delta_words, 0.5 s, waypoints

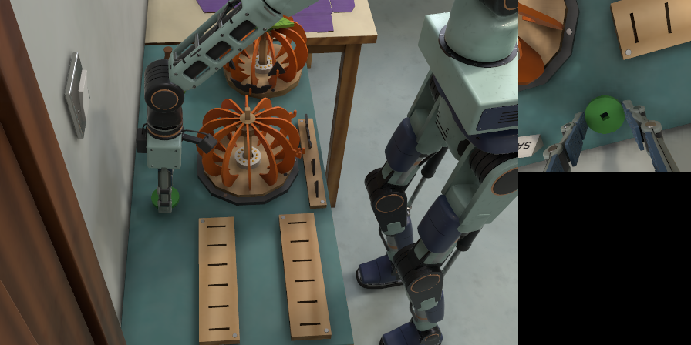R -179 999 798, -9 100 -1, 5 0 -100, 54. Base. Camera 1848, 1 76 65, 100 -1 0

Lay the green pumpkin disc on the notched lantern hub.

R right 54 up 128 away 38 cw 4 close 9 B500500500
